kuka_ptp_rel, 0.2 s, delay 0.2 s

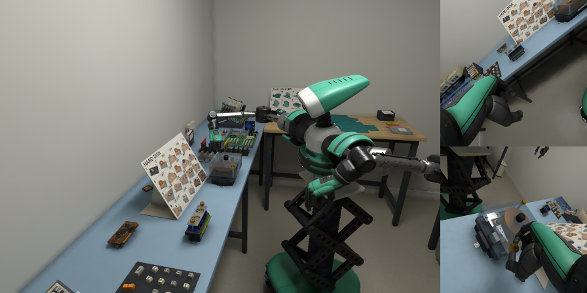R joints 101 79 -91 81 128 -91 -88, 447 -418 114, 1 0 -100, 0 100 0, 8, tips 18 31 106, 18 62 108, 6 45 63, -10 43 56, -22 42 51. L joints 81 121 -55 124 124 -68 -24, 330 403 224, -1 0 -100, -87 50 1, 21, tips 15 -22 125, 15 -72 126, 7 -43 74, -10 -40 66, -21 -39 60. Torso joints 233. Base. Camera 834 1079 762, -24 -90 -37, -96 26 -2

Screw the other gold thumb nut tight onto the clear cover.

R: PTP_REL {A1 -0.42, A2 0.09, A3 -0.10, A4 0.11, A5 0.01, A6 0.43, A7 -0.29}
R: GRIP(0.0)
L: GRIP(20.6)
